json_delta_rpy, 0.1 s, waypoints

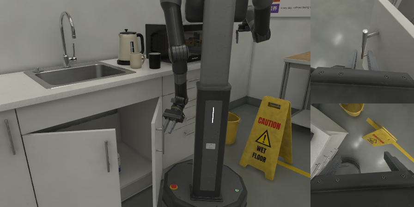R 590 -312 1055, 13 -9 -99, -5 -100 8, 110. L -103 226 655, -71 35 -61, 46 89 -2, 26. Camera -1280 169 1246, 93 10 -35, 10 -100 -1

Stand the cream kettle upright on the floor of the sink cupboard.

{"right": {"position": {"x": 0.0, "y": 0.1, "z": 0.1}, "rotation": {"roll": -0.1, "pitch": 0.0, "yaw": 0.0}}, "left": {"position": {"x": 18.3, "y": -21.5, "z": 6.7}, "rotation": {"roll": -9.1, "pitch": 3.2, "yaw": 6.1}}}
